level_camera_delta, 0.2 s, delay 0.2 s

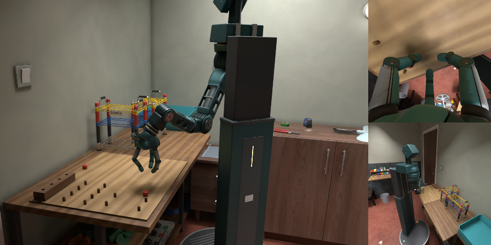R -139 511 1238, 1 100 1, 95 -1 32, 39, tips 0 -28 152, 24 14 152, -24 14 152. Base. Camera 603, 0 24 97, 100 -2 0

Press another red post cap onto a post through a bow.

R496519420499479500501t500500500i500499500m499500500 B500500500
